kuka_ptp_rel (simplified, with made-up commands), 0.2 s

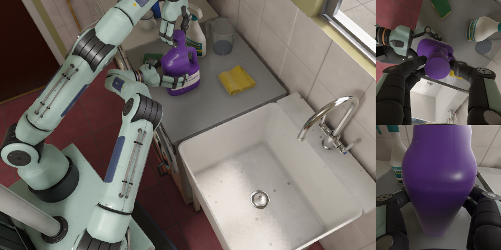R joints -32 82 29 73 86 -101 63, 712 238 970, 92 -20 -34, -21 -98 0, 85, tips 0 -56 176, 15 52 178, -15 51 178. L joints -27 59 -66 41 -8 118 138, 732 236 1153, 0 2 -100, 98 18 0, 47, tips 0 35 176, 15 -34 178, -15 -35 178. Torso joints 528. Camera 178 -529 1998, 31 43 -85, 75 -66 -6

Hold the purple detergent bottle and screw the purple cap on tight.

R: PTP_REL {A1 0.01, A2 -0.04, A3 0.00, A4 0.07, A5 0.01, A6 -0.02, A7 0.05}
R: GRIP(70.4)
L: PTP_REL {A1 0.01, A2 -0.22, A3 0.18, A4 0.48, A5 0.48, A6 -0.36, A7 0.02}
L: GRIP(32.3)
